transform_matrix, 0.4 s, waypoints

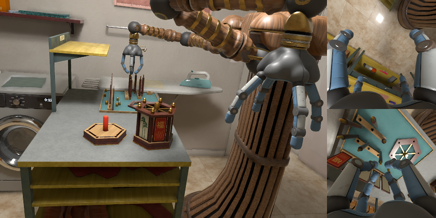R 653 -450 211, -1 1 -100, 0 100 1, 34, tips 0 -27 179, 26 0 179, 0 27 179, -27 0 179. L 201 654 341, 0 0 -100, 0 -100 0, 195, tips 0 110 179, 110 0 179, 0 -110 179, -110 0 179. Base. Camera 511 1218 544, -6 -94 -33, -99 2 10
right matrix: -1.000 -0.003 -0.006 0.653 -0.003 1.000 0.008 -0.450 0.006 0.008 -1.000 0.211; gripper: 0.034; thumb: 0.000 -0.027 0.179; index: 0.026 0.000 0.179; middle: 0.000 0.027 0.179; ring: -0.027 0.000 0.179
left matrix: 1.000 -0.001 0.003 0.201 -0.001 -1.000 0.000 0.654 0.003 0.000 -1.000 0.341; gripper: 0.195; thumb: 0.000 0.110 0.179; index: 0.110 0.000 0.179; middle: 0.000 -0.110 0.179; ring: -0.110 0.000 0.179
base: 0.000 0.000 0.000

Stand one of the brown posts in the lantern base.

right matrix: -1.000 -0.002 -0.007 0.654 -0.002 1.000 0.000 -0.454 0.007 0.000 -1.000 0.204; ring: -0.026 0.000 0.178
left matrix: 1.000 -0.001 0.003 0.202 -0.001 -1.000 -0.001 0.654 0.003 0.001 -1.000 0.341
